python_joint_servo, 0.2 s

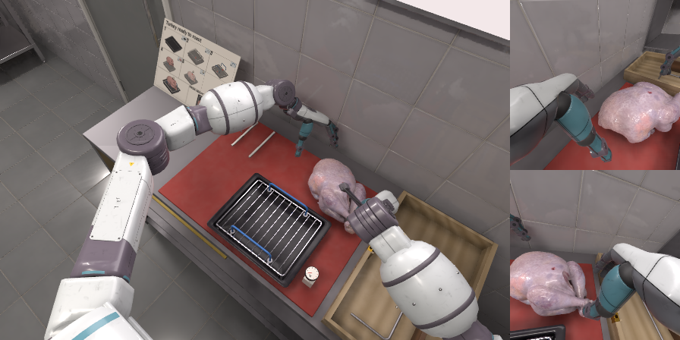R joints 103 34 -76 109 42 -89 99, 782 -24 141, 13 24 -96, 91 -41 2, 78, tips 21 9 153, 30 107 155, 6 107 154. L joints 115 43 -93 63 124 -55 -15, 909 227 125, -23 -36 -90, -85 53 0, 119, tips 21 14 152, 30 -127 154, 5 -130 155. Torso joints 444. Base. Camera 240 -23 986, 44 35 -83, 63 -78 1
right.servo_j([1.803, 0.602, -1.325, 1.906, 0.732, -1.559, 1.721])
right.gripper.move(0.078)
right.move_thumb(0.021, 0.009, 0.153)
right.move_index(0.030, 0.107, 0.155)
right.move_middle(0.006, 0.107, 0.154)
left.servo_j([2.001, 0.743, -1.620, 1.107, 2.167, -0.955, -0.256])
left.gripper.move(0.119)
left.move_thumb(0.021, 0.014, 0.152)
left.move_index(0.030, -0.127, 0.154)
left.move_middle(0.005, -0.130, 0.155)
torso.move(0.444)
base.move(0.000, 0.000, 0.000)

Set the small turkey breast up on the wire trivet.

right.servo_j([1.788, 0.573, -1.328, 1.898, 0.705, -1.655, 1.834])
right.move_middle(0.006, 0.108, 0.154)
left.servo_j([1.990, 0.724, -1.616, 1.106, 2.162, -0.934, -0.247])
left.move_index(0.030, -0.129, 0.154)
left.move_middle(0.005, -0.131, 0.155)
